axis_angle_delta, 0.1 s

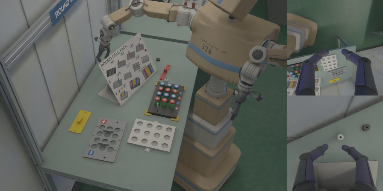R 305 -716 114, 5 -23 -97, -100 -4 -4, 36, tips 0 -27 146, 0 26 147. L 358 264 337, 24 0 -97, 89 39 22, 34, tips 0 25 146, 0 -25 146. Base. Camera 1311 573 1369, -52 -48 -71, -67 74 0

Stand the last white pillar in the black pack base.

right position: -1.5 -1.2 -2.7; rotation: -0.20 0.66 0.72 2.8; gripper: 3.6; thumb: 0.0 0.0 0.0
left position: 0.0 0.0 0.0; thumb: 0.0 0.0 0.0; index: 0.0 0.0 0.0
base: 0.0 0.0 0.0
